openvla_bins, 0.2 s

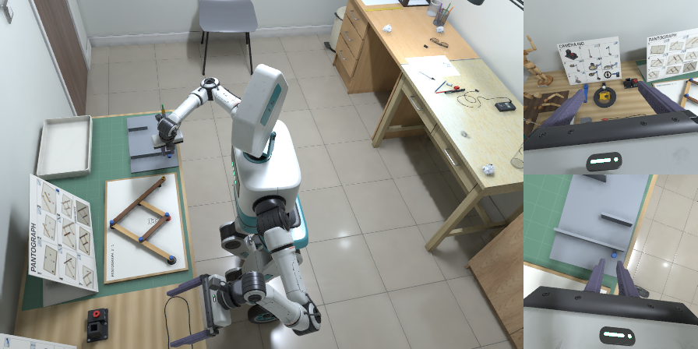R -437 -105 1856, -20 34 92, 92 -26 30, 28. L -242 397 1106, -86 42 30, -20 -81 56, 128. Base. Camera 1510, 8 -61 -78

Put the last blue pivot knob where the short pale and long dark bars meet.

126 120 142 127 138 143 56 128 128 128 128 128 128 255 128 128 128
